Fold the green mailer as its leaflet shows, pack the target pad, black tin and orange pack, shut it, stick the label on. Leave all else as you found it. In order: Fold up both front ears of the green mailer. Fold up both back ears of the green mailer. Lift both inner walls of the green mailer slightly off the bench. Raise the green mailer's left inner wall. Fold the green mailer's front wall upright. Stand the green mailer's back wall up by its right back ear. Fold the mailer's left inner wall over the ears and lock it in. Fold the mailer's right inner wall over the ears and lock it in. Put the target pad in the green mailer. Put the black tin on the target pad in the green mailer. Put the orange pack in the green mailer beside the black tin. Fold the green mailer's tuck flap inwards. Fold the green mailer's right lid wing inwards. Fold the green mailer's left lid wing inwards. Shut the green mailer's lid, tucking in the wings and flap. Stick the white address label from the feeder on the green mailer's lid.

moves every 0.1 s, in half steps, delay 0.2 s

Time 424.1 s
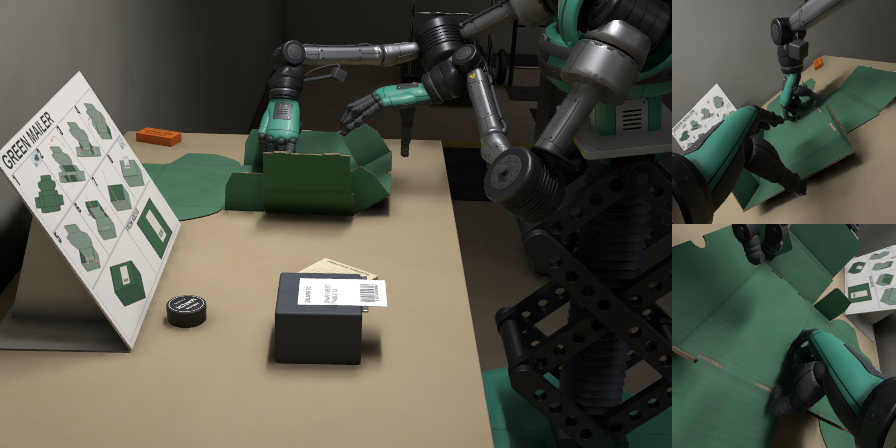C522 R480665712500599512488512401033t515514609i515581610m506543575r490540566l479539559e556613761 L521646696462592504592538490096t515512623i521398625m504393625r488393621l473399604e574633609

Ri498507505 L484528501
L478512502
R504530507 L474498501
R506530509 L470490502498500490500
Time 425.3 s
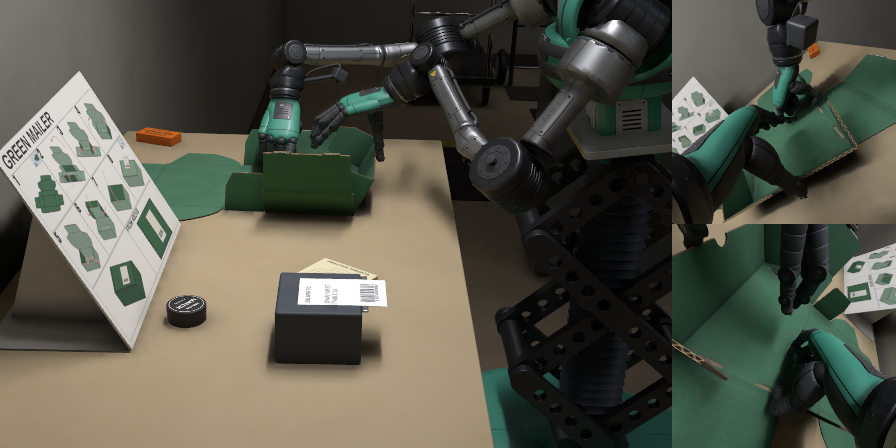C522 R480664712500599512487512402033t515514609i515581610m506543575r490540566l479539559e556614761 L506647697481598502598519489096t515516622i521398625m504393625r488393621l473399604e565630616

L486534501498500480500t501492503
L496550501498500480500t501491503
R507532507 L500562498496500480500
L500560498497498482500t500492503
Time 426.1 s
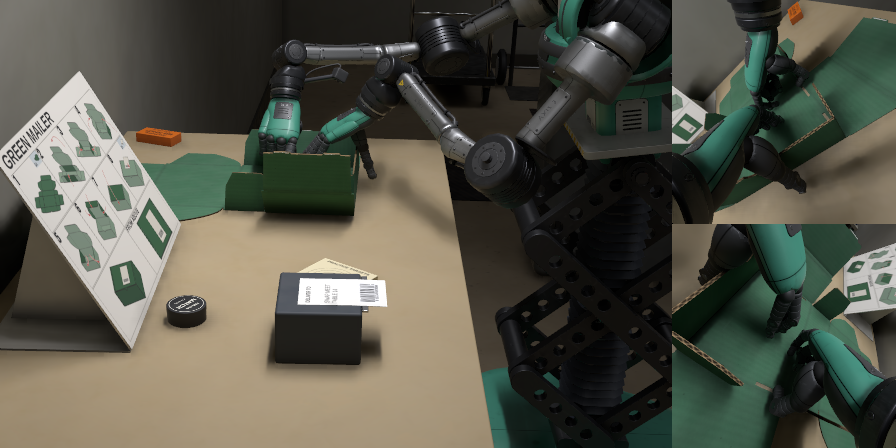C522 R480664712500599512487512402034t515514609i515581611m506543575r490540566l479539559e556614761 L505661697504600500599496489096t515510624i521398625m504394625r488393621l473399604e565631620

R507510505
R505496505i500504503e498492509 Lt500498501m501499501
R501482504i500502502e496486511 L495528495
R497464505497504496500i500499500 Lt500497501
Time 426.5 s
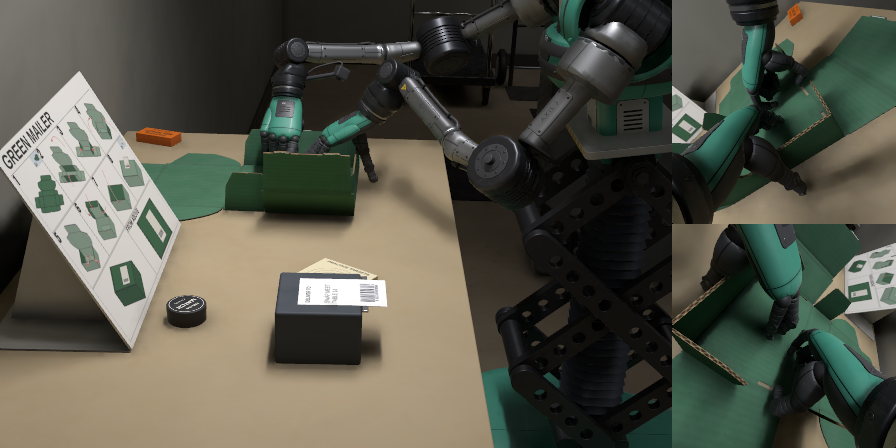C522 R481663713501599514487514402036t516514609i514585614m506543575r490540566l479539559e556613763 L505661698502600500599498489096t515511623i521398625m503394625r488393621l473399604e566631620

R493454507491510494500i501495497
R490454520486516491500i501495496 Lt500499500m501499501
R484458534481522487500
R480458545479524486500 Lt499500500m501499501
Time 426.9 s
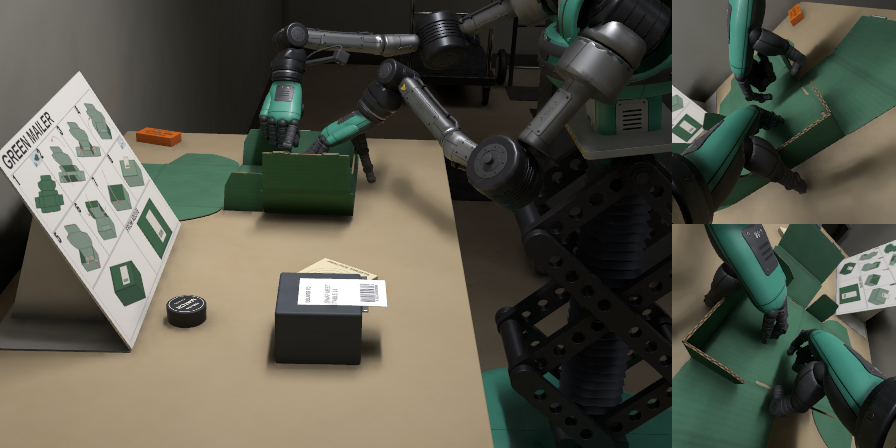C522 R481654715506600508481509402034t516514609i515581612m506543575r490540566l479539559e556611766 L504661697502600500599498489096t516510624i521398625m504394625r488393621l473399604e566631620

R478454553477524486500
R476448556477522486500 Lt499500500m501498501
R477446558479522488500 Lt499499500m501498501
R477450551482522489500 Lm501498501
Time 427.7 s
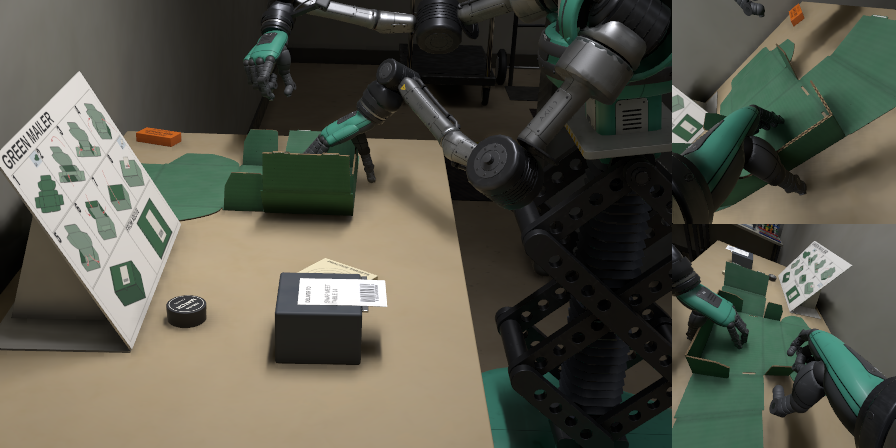C522 R475634734519595476452488413033t515514610i515581610m506543575r490540566l479539559e556605773 L504661697501600500599499489096t515512623i521397625m504395625r488393621l473399604e566631620

Lt499499500m501496501
hold
Lm500496501
hold
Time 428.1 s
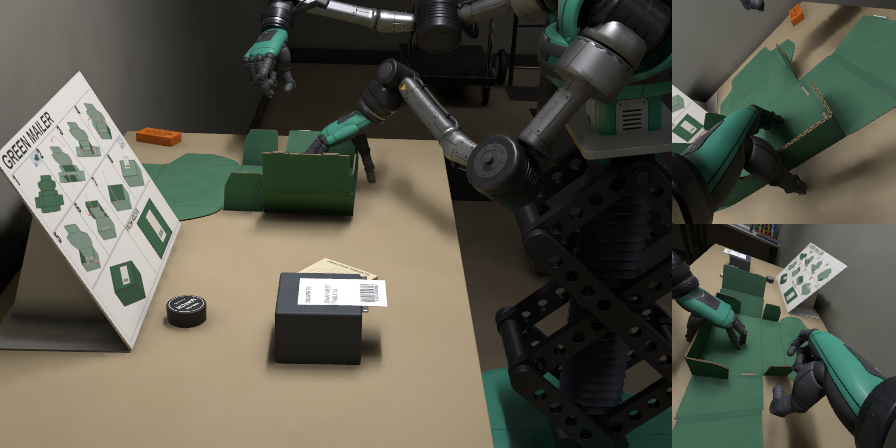C522 R475633734519595476451487414033t515514610i515581610m506543575r490540566l479539559e556605773 L504661697501600500599499489096t515512623i521397625m504395625r488393621l473399604e566631620

R492506500 L499528496t500497500m500495500
Lt500496500
R494506501
Lt500498501
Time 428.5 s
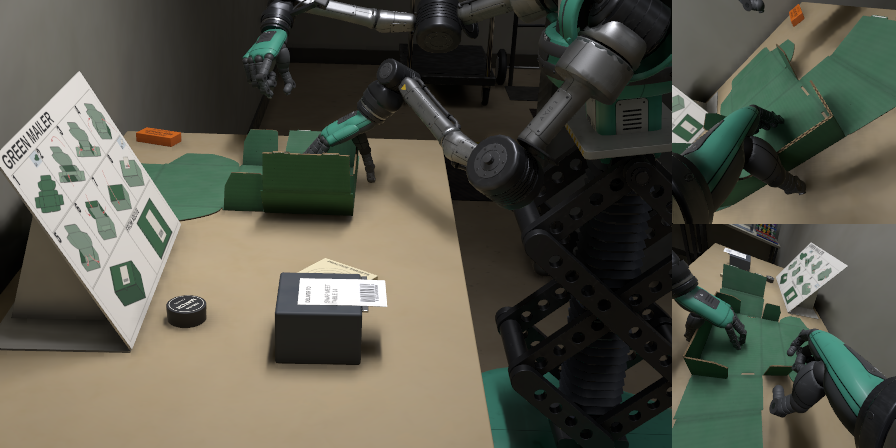C522 R474634734519595476452488413033t515514610i515581610m506543575r490540566l479539559e555604772 L504661697501600500599499489096t515509623i521397625m504395625r488393621l473398604e566631620

hold
Lm501494500
Lt500498500
Lt500499500
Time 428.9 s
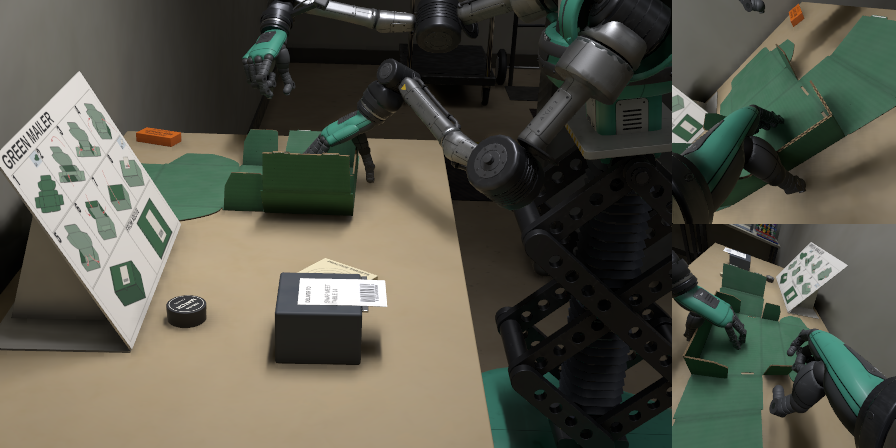C522 R474634734519595476451488413033t515514610i515581610m506543575r490540566l479539559e555604772 L504661697501600500599499489096t515509623i521397625m504394625r488393621l473398604e566631620

hold
Rt503501501i500502501 Lt500499500
Rt524512504i500516504m499501514r500500502l500499501 Lm501494500
Rt546534498i502535504m498525543r499507531l500498511
Rt549554483i508551491m497576545r495546554l493517538 Lt500499501m501493500
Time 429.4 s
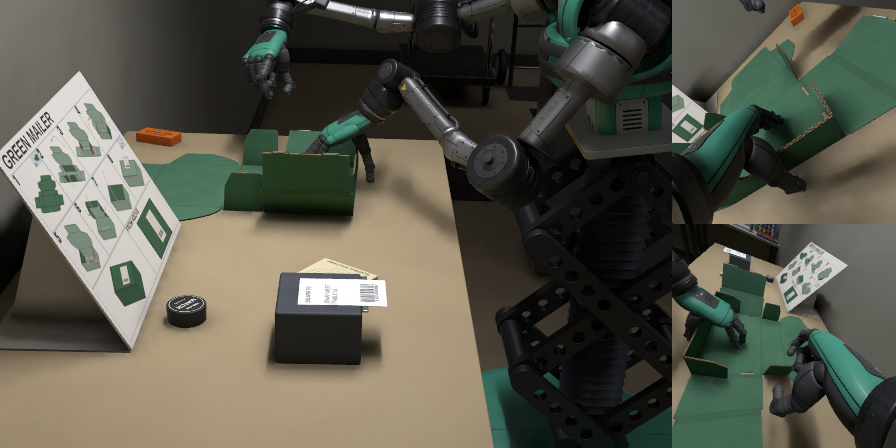C522 R474634734519595476451488413033t518514610i515582611m506543575r490540566l479539559e555604772 L504661697501600500599499489096t516508623i521397625m504394625r488393621l472398603e566631620

Rt527565468i508540485m499605509r494591535l485558540
Rt495559464i508521487m500580482r495591500l481577515
Rt487536476i505509492r495556478l485561489 Lt500499500
Rt486516491i503505495m501509491l496526486
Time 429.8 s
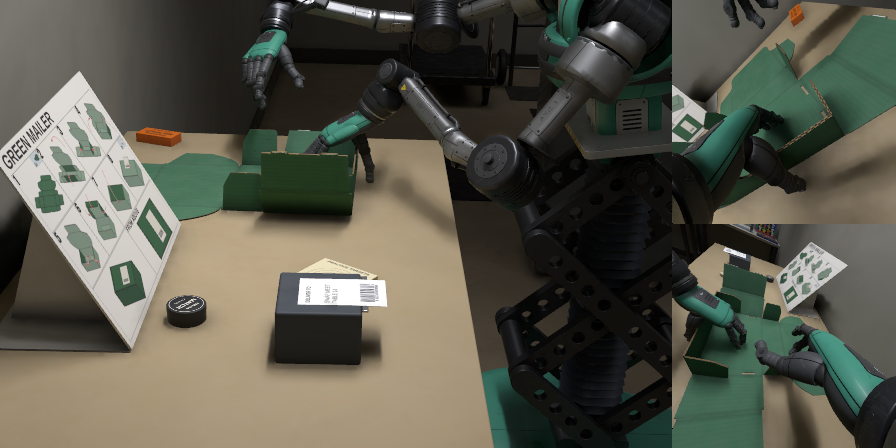C522 R474634734519595476451488413043t574578590i523636604m503635618r485608620l468576605e555604772 L504661697501600500599499489096t516509623i521397625m504393625r488393621l472398603e566631620

Rt492506498r499508493l501508493
Rt495501501l501505494
Rt497501501 Lm501495500
hold
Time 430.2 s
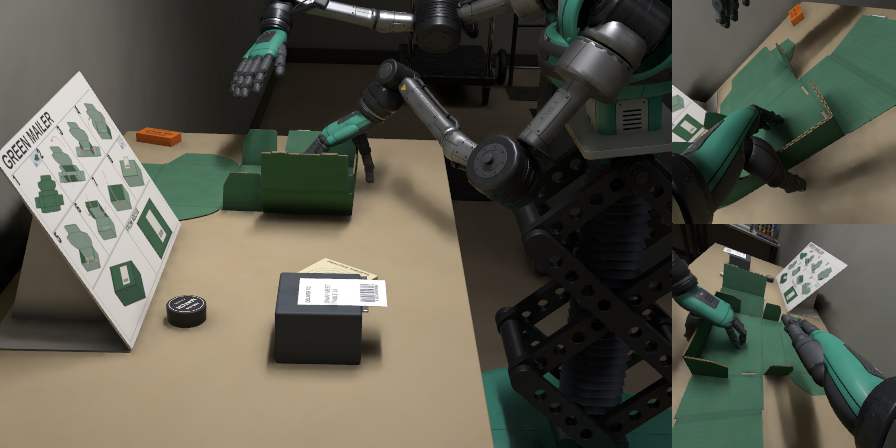C522 R474634734519595476451488413029t557604573i526643597m505653602r483645598l461619589e555604772 L504661697501600500599499489096t516508623i521396625m504393625r488393621l472397603e566631620

Lm500496500
hold
hold
hold
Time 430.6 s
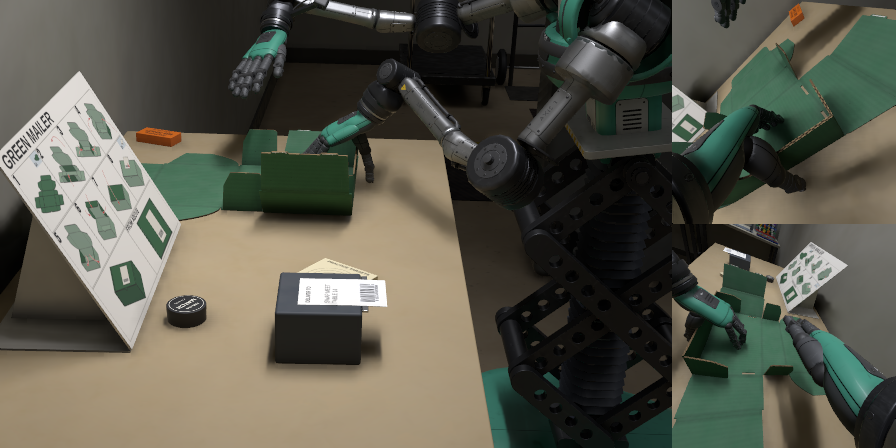C522 R474634734519595476451488413029t555604574i526643597m505653602r483645598l460622585e555604772 L504661698501600500599499489096t516509623i521396625m504393625r488393621l472397603e566631620

Lm501496501
Lt499499500
Lm501497501
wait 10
Lm501497500
hold
hold
hold
Lm500498500
hold
hold
Lm501498501
hold
hold
Lm501499501
Lm501499502
hold
hold
hold
hold
hold
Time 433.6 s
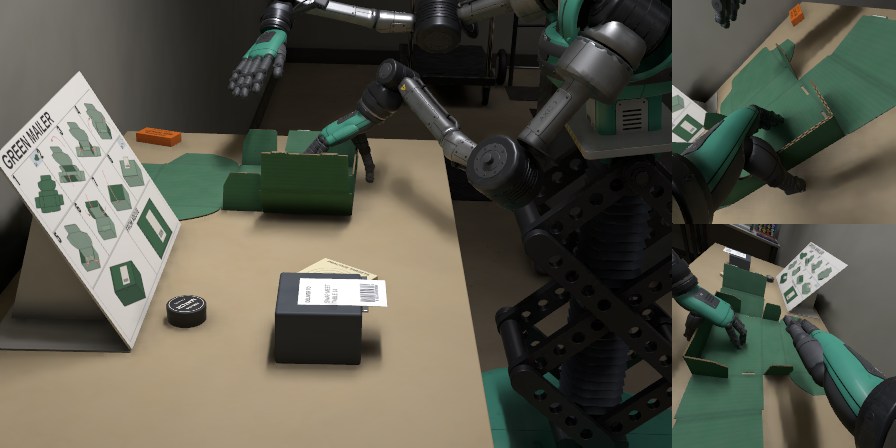C522 R474634734519595476451488413029t555604574i526643597m505653602r483645598l460622585e555604772 L504661697501600500599499489096t516508623i521396625m504393625r488393621l472397603e566631620

hold
Lm500498501
hold
hold
Lt500499500
hold
hold
hold
hold
hold
Lm501498500
hold
hold
hold
Lm500499501
hold
hold
hold
hold
hold
hold
hold
Lm501500502
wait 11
Lm500499501
hold
hold
hold
hold
R496530501495506493500 Lm501499500
R498560502487512488500
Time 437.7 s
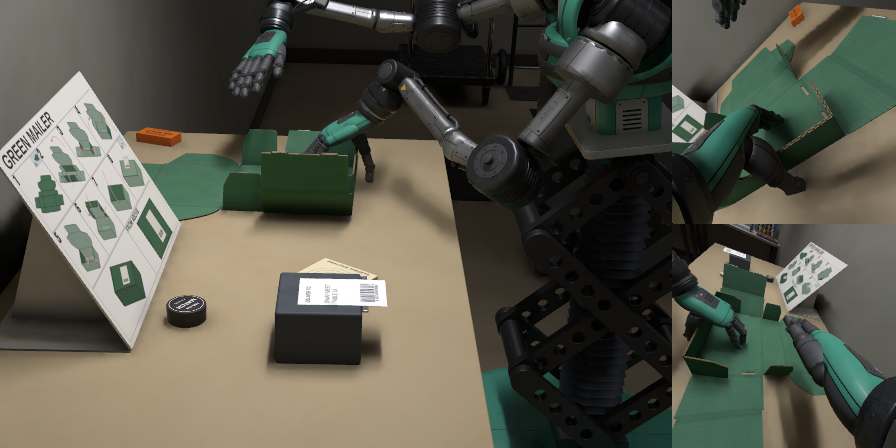C522 R474634734519595476451488413029t555604574i526643597m505653602r483645598l460622585e555604772 L504661697501600500599499489096t516508623i521396625m504394625r488393621l472397603e566631620

R501582504483516485500
R501588506480516483500
R503576504483514487500
R504554501490510492500
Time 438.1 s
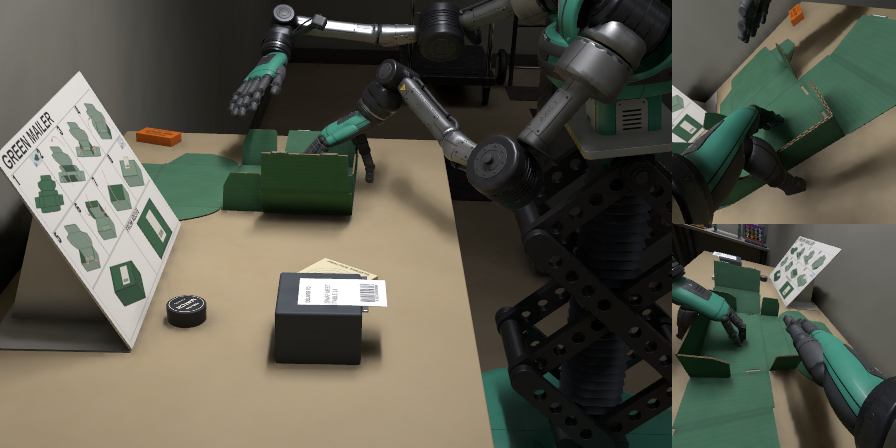C522 R475649734526589462441483421029t555604574i527643597m505653602r483645598l460623585e557610770 L504661697501600500599499489096t516508623i521396625m504393625r488393621l472397603e566631620

R508534500 Lm500499502
R514524499498502498500
R516520499 Lt499499501
R518518500500500500500 Lm500499501
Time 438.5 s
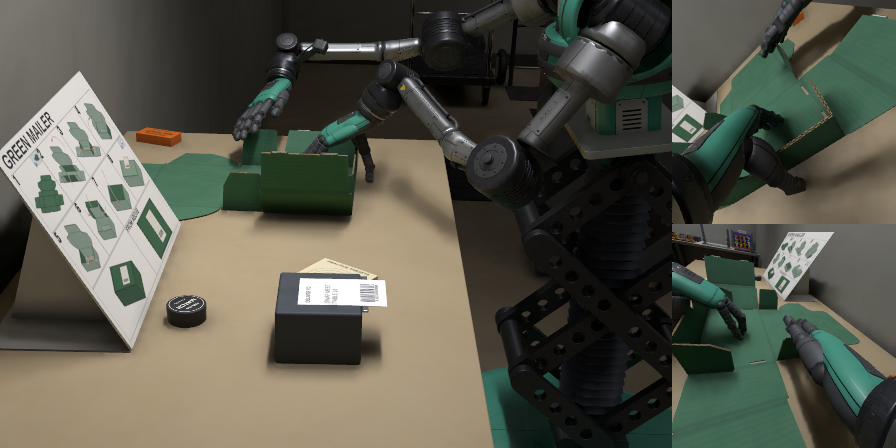C522 R478657734527586457437482425029t555604574i527643597m505653602r483645598l460623585e560614770 L504661697501600500599499489096t516508623i521396625m504394625r488393621l472397603e566631620

R520510500499496504500r501497503
R524502499496492509500m499499501r502497503
R526500499494490511500r504496504e527516521
R528500499494488511500r505496504e527514521
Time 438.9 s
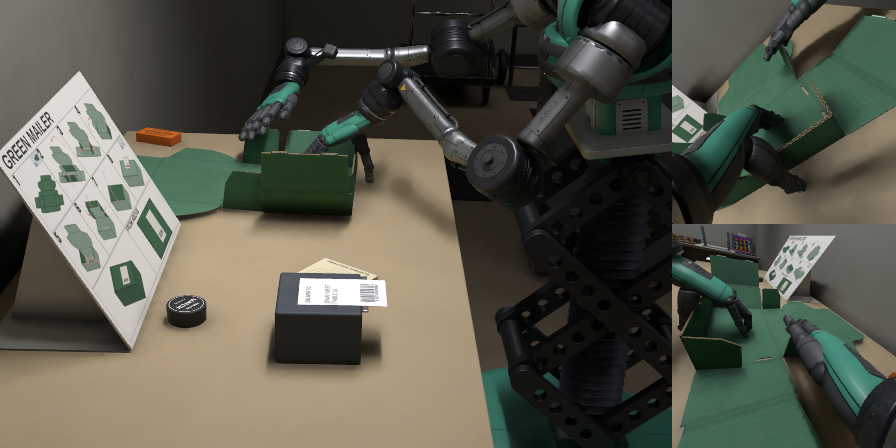C522 R482658734523586455439477424029t555604574i527643597m505654601r479648594l460623585e566619773 L504661698501600500599499489096t515509623i521396625m504394625r488393621l472397603e566631620

R529500500494488511500r506495506
R531504500494488511500r506494508
R533508500494488511500r507493509
R532512498494488511500
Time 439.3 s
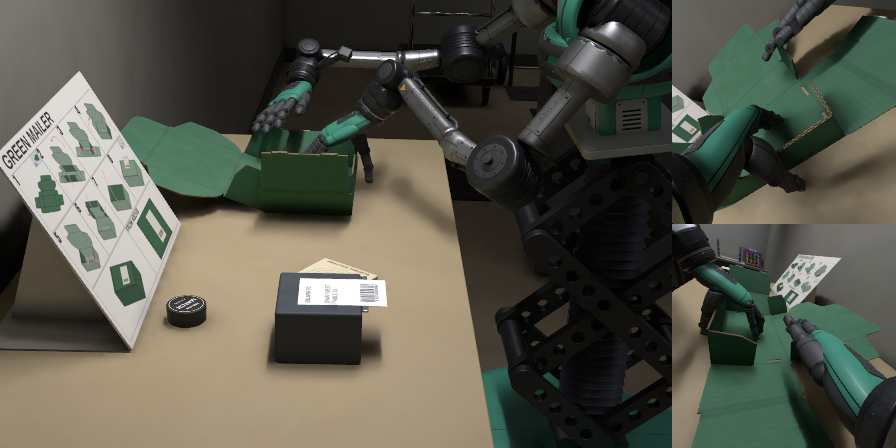C522 R487657734517586452447467422029t555604574i527643597m504653602r480648592l460623585e572622777 L504661697501600500599499489096t515508623i521396625m504394625r488393621l472397603e566631620

R532518496494488511500r506493509
R532520496496488509500r505493509 Lm501499501
R530524496496486509500
R528528497496488511500r502493509 Lt501500500
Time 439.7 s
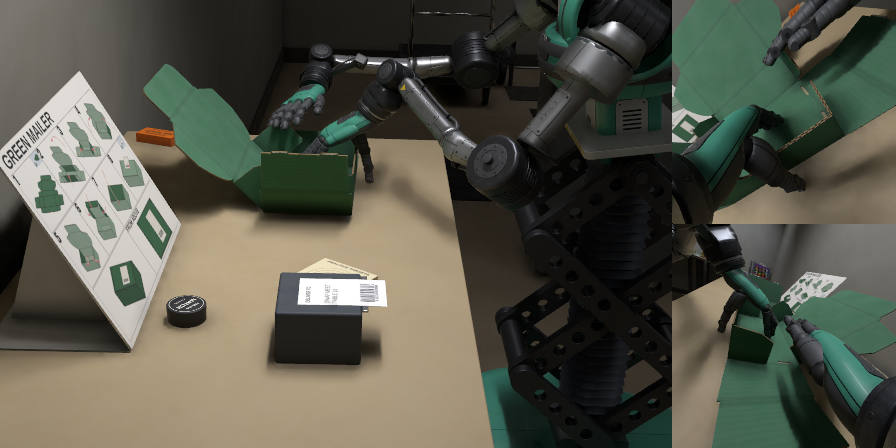C522 R494658733512585448456458421029t555604574i527643597m504653602r485648593l460623585e578626779 L504661697501600500599499489096t515508623i521396625m504394625r488393621l472397603e566631620

R526532495498490511500r501492510
R526534495500492508500r500492509
R525534493501496506500r499493508
R521534494503498506500r497493508 Lt499499500
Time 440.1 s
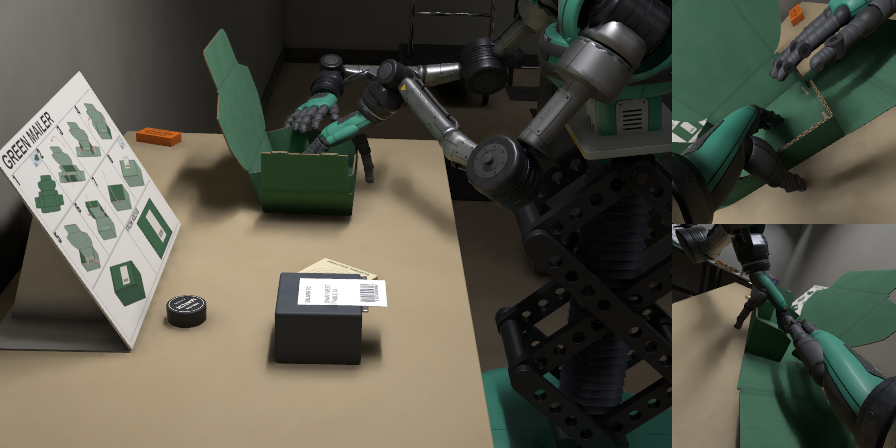C522 R500662732507584446466451420029t555604574i527643597m504653602r488647595l460623585e583629779 L504661697501600500599499489096t516508623i521396625m504393625r488393621l472397603e566631620

R507532496505498513500r495493507
R491530498504500522500r494493507 Lm500500502
R481528498503500526500r496493507
R480528500505500526500r496494506 Lt499500500
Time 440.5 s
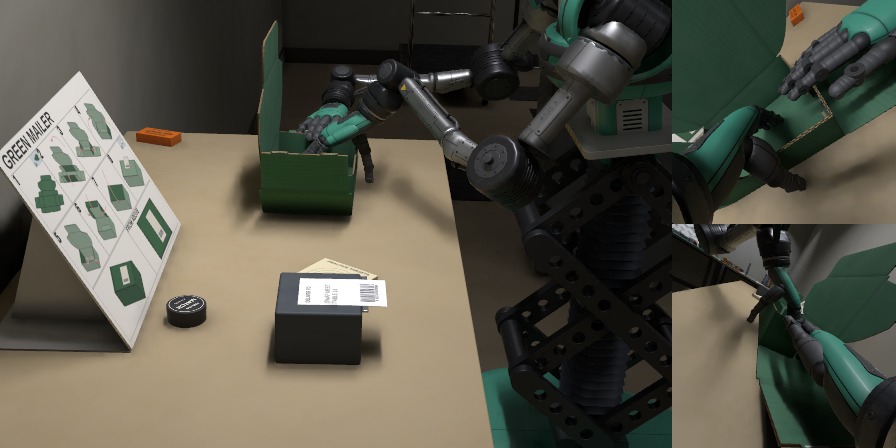C522 R502667732496584447473448419029t555604574i526644596m504653602r487644598l460623585e589632779 L504661697501600500599499489096t516507623i521396625m504393625r488393621l472397603e566631620

R486524501507502515500r495494506
R494520499i502498503r494494506
Ri503497504r494494506
Rr494494506
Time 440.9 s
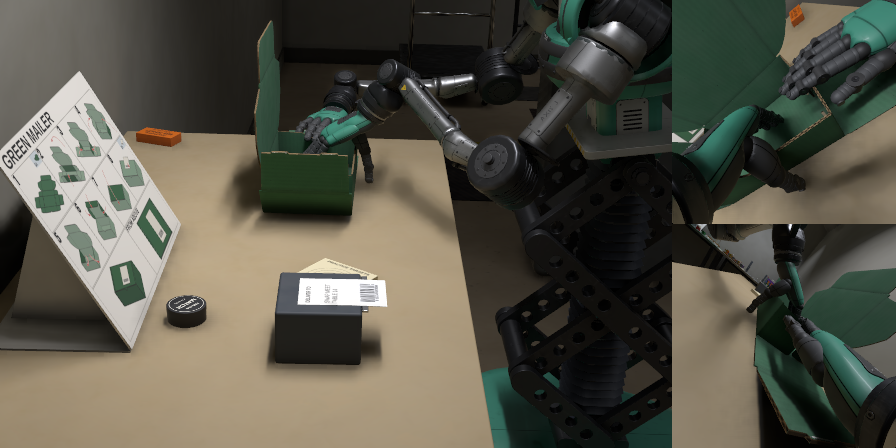C522 R499668732483583447481445419031t555604574i525647592m504653602r485644598l460623585e590633777 L504661697500600500599500489096t515508623i521396625m504394626r488393621l472397603e566631620

Ri504495506r494493507 Lm500500501
Ri504495507
Ri504495507
Ri504493508
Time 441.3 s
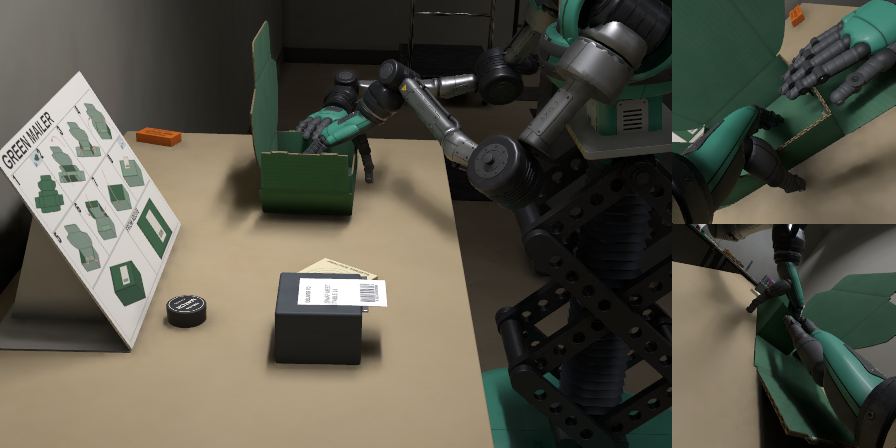C522 R499668731483583447481444419031t555604574i526647592m504653602r482645597l460623585e590633777 L504661697500600500599500489096t515508623i521396625m504393626r488393621l472397603e566631620

hold
Ri505493508 Lm499500501
R498522498i504492509
Ri504492509r496492508
Rr497492508
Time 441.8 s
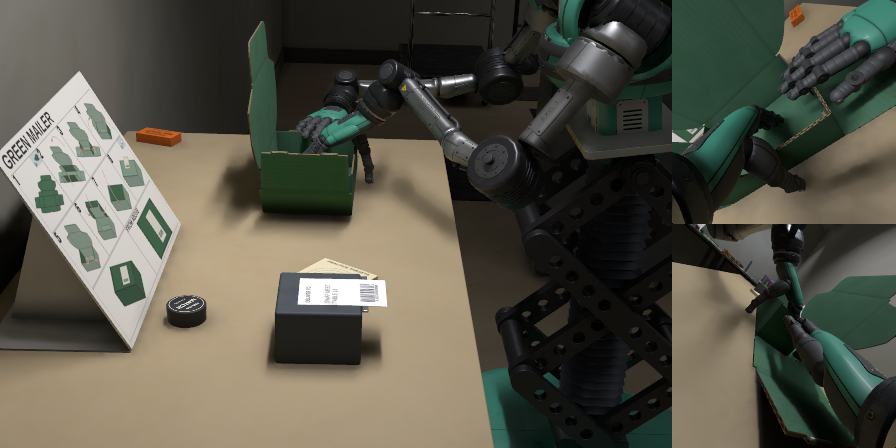C522 R499668732483583447481444419030t555604574i526645594m504653602r482645597l460623585e590633777 L504661697500600500599500489096t515508623i521396625m504393625r488393621l472397603e566631620

Ri504492509
Ri505492509r497492509 Lt501500500
hold
Ri505492508r497493508
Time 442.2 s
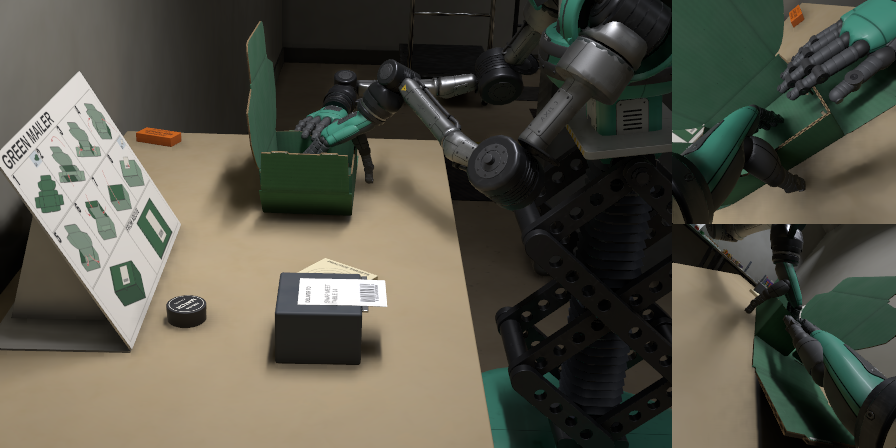C522 R499667732483583447481444419029t555604574i526644596m504653602r482644597l460623585e590633777 L504661697500600500599500489096t515508623i521396625m504393625r488393621l472397603e566631620

Ri505493507
Ri505493507
Ri505493507r498491509
hold
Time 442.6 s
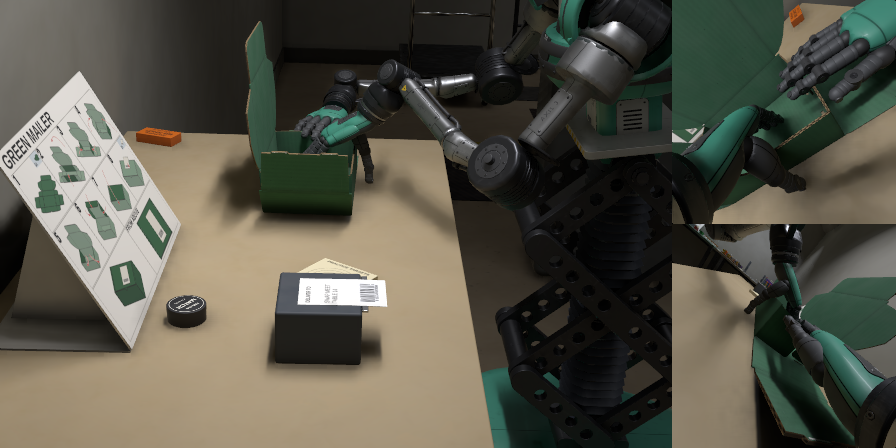C522 R499667732483583446481444420029t555604574i526643597m504653602r482646596l460623585e590633777 L504661697500600500599500489096t516508623i521396625m504393625r488393621l472397603e566631620

hold
Ri506494506
hold
Lt499500500
hold
Ri505494506
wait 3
Ri505495506
hold
hold
Ri505494506 Lt501500500
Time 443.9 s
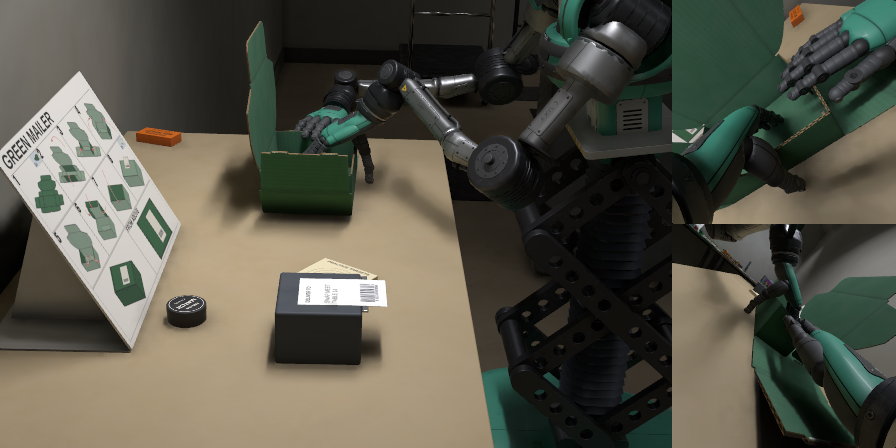C522 R499667732483583446480444420030t555604574i527645596m504653602r483645597l460623585e590633777 L504661697500600500599500489096t515508623i521396625m504393625r488393621l472397603e566631620

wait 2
Ri504493507r496493508
Lm500501501
Ri504493507r496492508
Ri504493507r496493508
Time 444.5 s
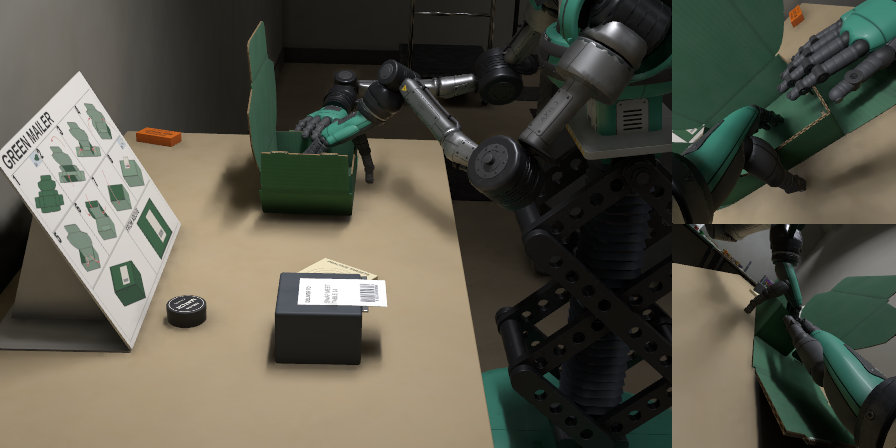C522 R499667732483583446480444419029t555604574i527644596m504653602r483646597l460623585e590633777 L504661697500600500599500489096t516508623i521396625m504393625r488393621l472397603e566631620

Ri504493507r496493507
Ri504494507 Lt499500500
Rr496490510
Rr495492508
Ri504494506r494491508 Lm499502502
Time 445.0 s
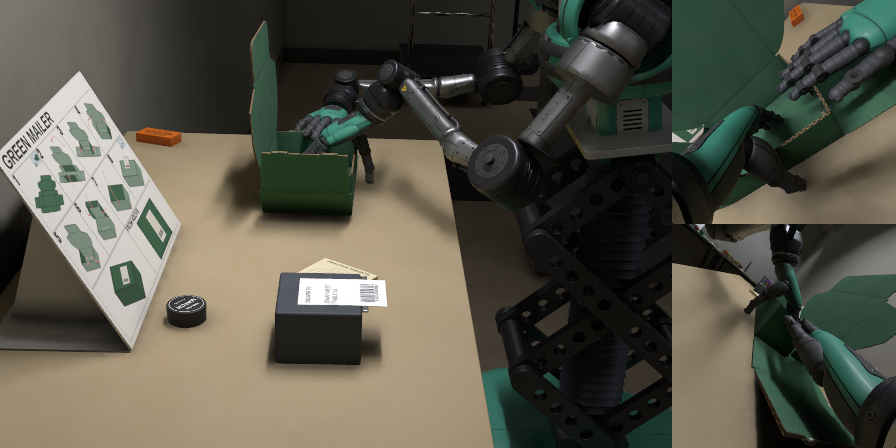C522 R499667731483583446481444420029t555604574i527643597m504653602r484646597l460623585e590633777 L504662697500600500599500489096t516509623i521396625m504393625r488393621l472397603e566631620

Rr494493507 Lt500499500
Rr493493506
Rr493493506
Ri504495505r492493505
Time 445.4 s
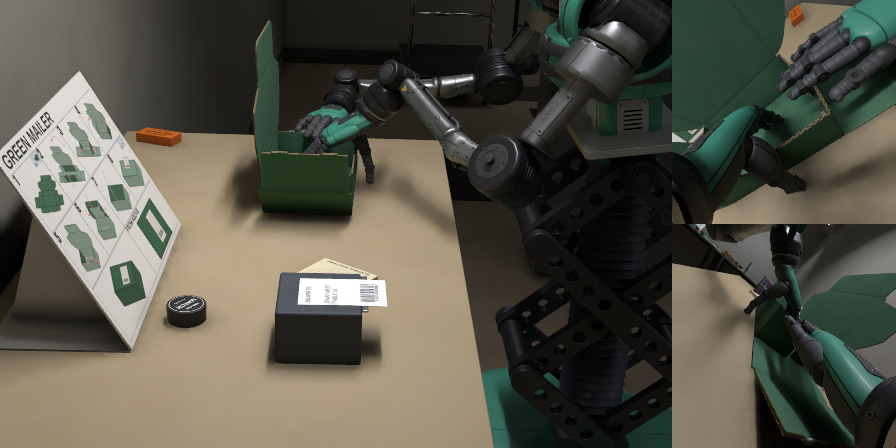C522 R499667732483582446481443420029t555604574i527643598m504653602r484644599l460623585e590633777 L504661697500600500599500489096t516508623i521396625m504393625r488393621l472397603e566631620

Rr492494504
Rr492495503 Lt500499501
Ri504496505r491496502 Lm500503503
Rr491497501
Rr492496502 Lt500499500
Rr492498500 L499524496t500494502i500503501m500505501r500503500l500503501
R500526498i505494507r493497500 L499514496t499496501i500508501m500509500r500509500l500507504e494496499
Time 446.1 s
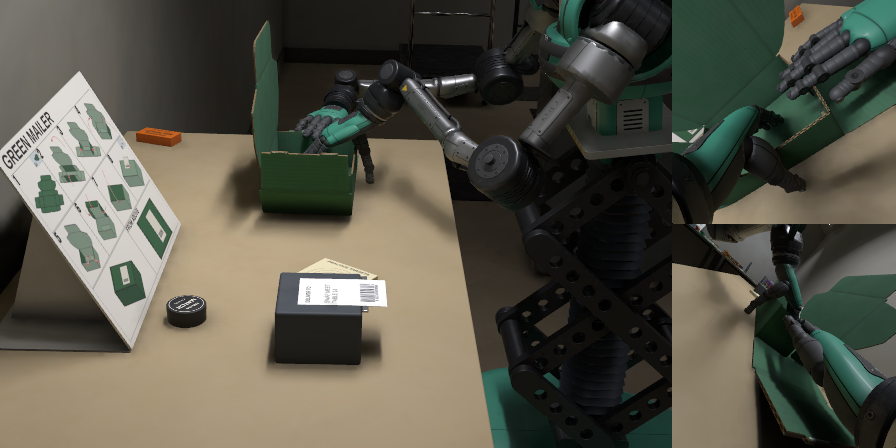C522 R499667732483582446481444420030t555604574i526645596m504653602r482646596l460623585e590633777 L504661697500600500599500489096t516508624i521396625m504393626r488393621l472397603e566631620

R502526498r493498499 L499500496t499498500i500511500m500513499r500512500l500510505
R505522495507498495500i505493508r496498499 L500482498t500501500r500512500l500511504
Ri505491509r497494505 L502464500i500505498m500511500r500512500
R509520496i504491509r498495505 L508444498t500501500i500507499m500511500r500505500l500504501
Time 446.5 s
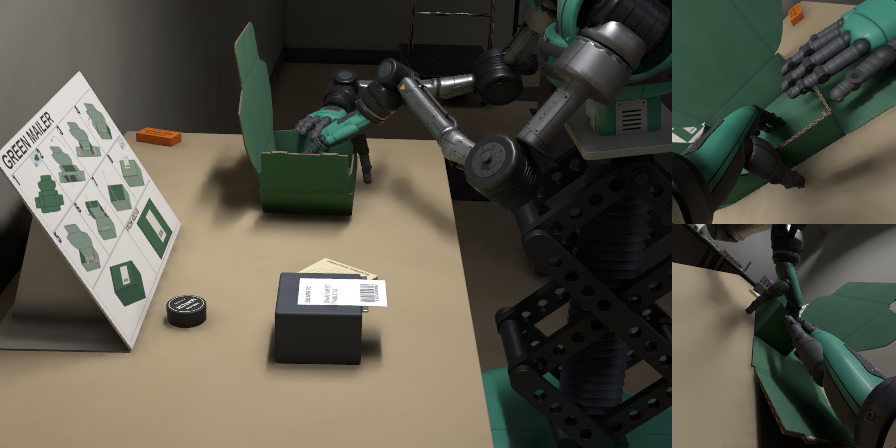C522 R498668732484583446480444420031t555604574i527646593m504653602r476648591l460623585e590633778 L504661697503600499599497489084t515504624i521407627m504403625r488404621l472406608e564630620

R509520496r499496506 L513434493502502500500i500505500m500505500r500505500l500501500
R509518496i504493507r504497506 L511436471503512504500i500505500m500505500
R509518496r502495507 L503442444506522509500t500482502i500508500m500504500
Rr503495507 L498440425509528515500t500498500i500502500m500502500e520480404
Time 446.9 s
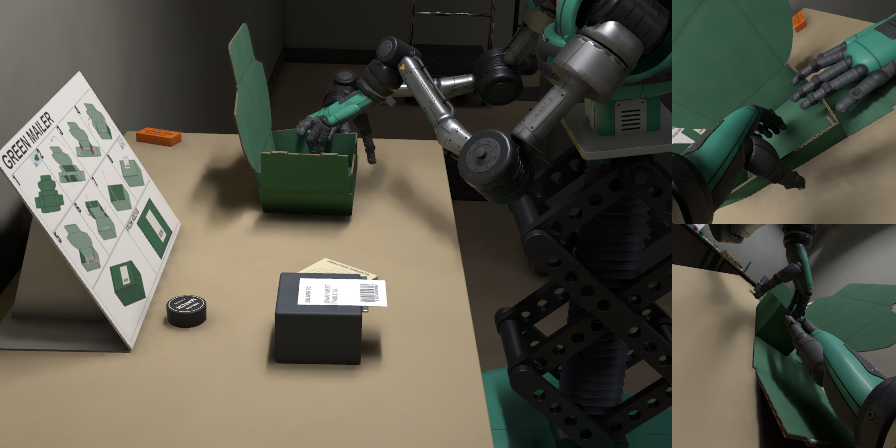C522 R499668731484583446480444420029t555604574i527644595m504653602r474647591l460623585e591633778 L506648696503600500599497487077t515506624i521414625m504413625r488413622l473413609e562628617

Rr503495507 L496438415509530517500t500496499i500499500e528472393
Rr504495507 L493440412509530517500t500496498e540466392
Rr504495506 L489446411509530517500t500492499
Rr505495506 L484452409510530518500t500486501i500508500m500505500
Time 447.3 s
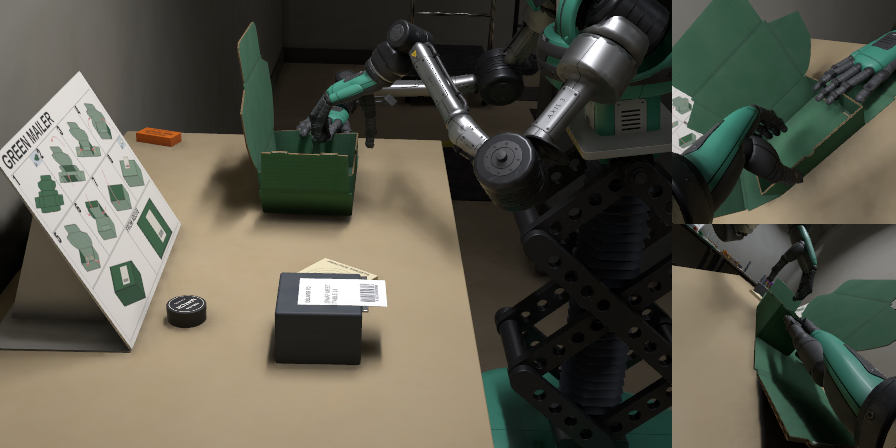C522 R500668731485583446479444420029t555604574i527644595m504653602r478646594l460623585e591633778 L506634679493600507594509467067t515498625i521416625m504415625r488415622l472413609e569622595

Rr504497504 L482462408510532518500t500498500i500499500m499500500
Ri505493508 L480474406510532518500t500501500i500498500m500499500
Rr501497504 L478484409512530518500m500498500
Rr501496505 L477496413512530518500
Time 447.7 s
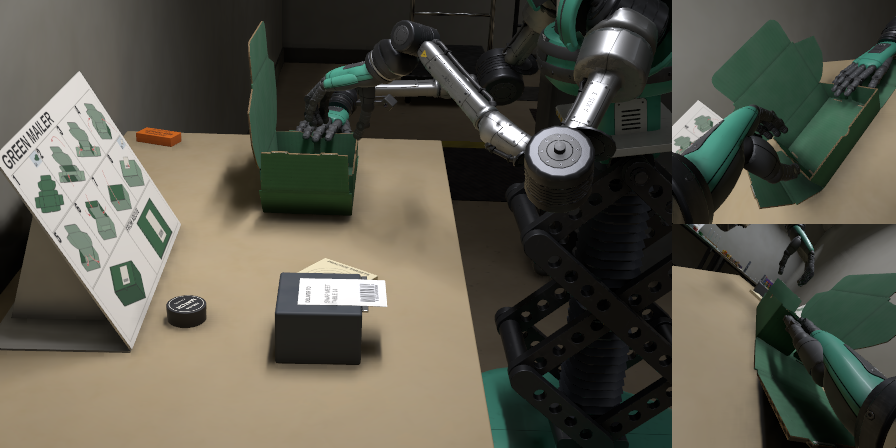C522 R500668731485583446479444420030t555604574i527644595m504653602r484645596l460623585e591633778 L502624660482597517581524447056t515488625i521418625m504417625r488415622l472413609e583611575

Ri505492510r500495506 L476506417510530518500
Ri505491510 L473518424510530518500e534490485
Ri505490512 L472528432512530518500e520532508
Ri504488513r499496504 L475538444512530518500
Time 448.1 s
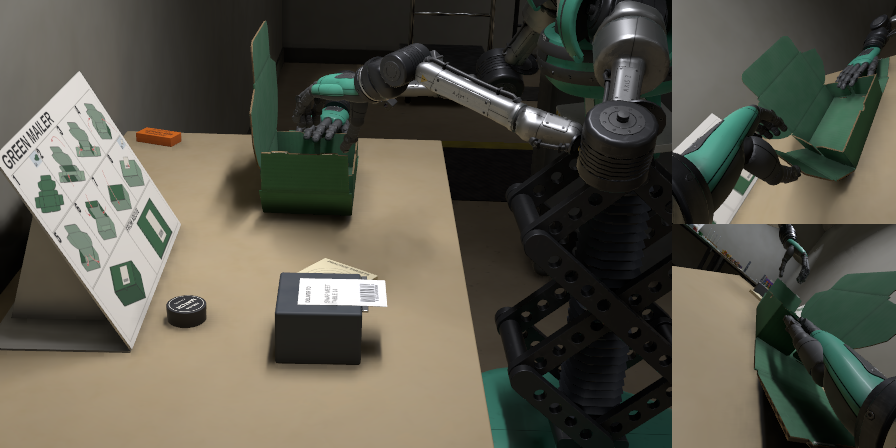C522 R500667731485583446479444420031t555604574i527647593m504653602r484645598l460623585e591633778 L497624641474592529563539433060t515491625i521416625m504416625r488415622l472413609e594601566

Rr498496504 L477544456510532518500
Rr498497504 L478552472510532518500
Ri505489511r498497504 L478554484510530520500
Ri506489511 L483552495510528518500
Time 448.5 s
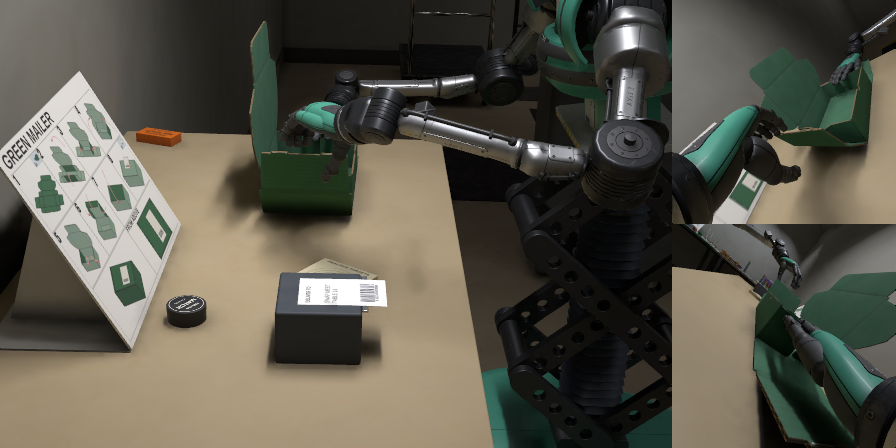C522 R500667731485583446479444420030t555604574i526645596m504653602r484644598l460623585e591633778 L491632630470585544540553425060t515491625i521416625m504416625r488415622l472413609e593615574

Ri506490510r498497504 L485546507509526517500
Ri506490509r498496504 L492528522506518511500
Rr498495505 L497508535501510506500
L499488547499504506500
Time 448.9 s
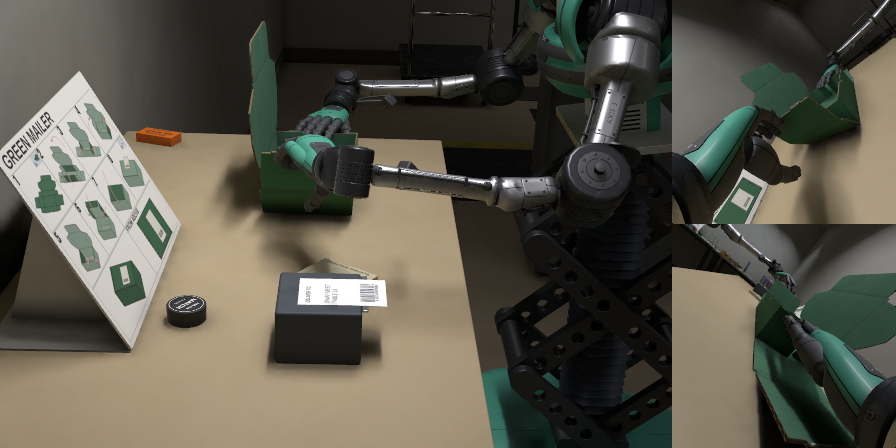C522 R499667731485583446479444420029t555604574i526643597m504653602r483646596l460623585e591633778 L488642630469576557517563424060t515491625i521416625m504416625r488415622l472413609e586623583

Ri507490509r498496504 L497478556498502511500
Rr498496504 L496480562496500513500e497504507
Rr498496504 L496484564497500515500
Ri507491509 L496492564495502515500
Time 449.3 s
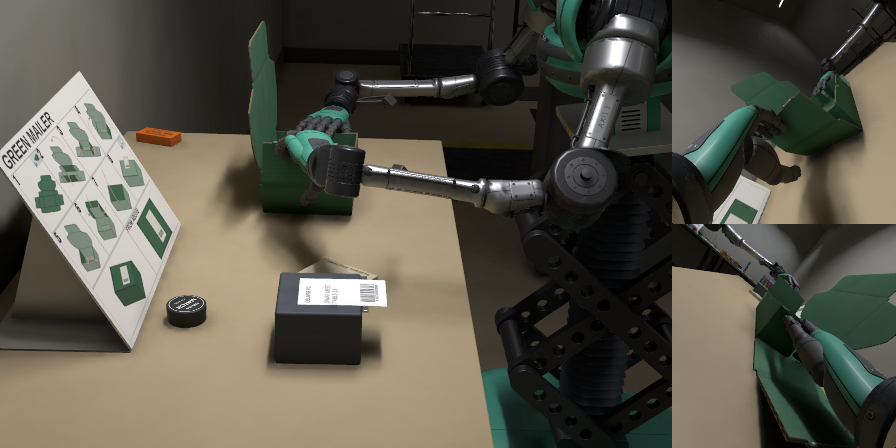C522 R500667731485583446479444420028t555604574i526642598m504653602r483645597l460623585e591633778 L488639641466575557510563423060t515491625i521416625m504416625r488415622l472413609e585624585

L497500566494502513500
Rr498496505 L496508564493502516500
Ri507491509 L495514558487502519500i500499500
Ri507492509r499496505 L493522546480502520500
